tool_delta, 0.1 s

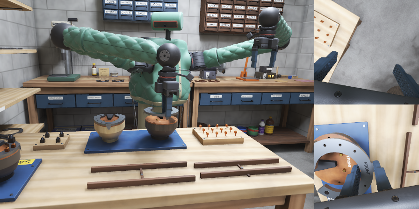R 41 227 813, 0 100 -1, 32 -1 -95, 27. L 496 57 1061, 0 100 0, 90 0 43, 110. Base. Camera 1198, 1 24 97, 100 -2 0

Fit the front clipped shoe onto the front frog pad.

R499481504501500517490 L500500500 B500500500
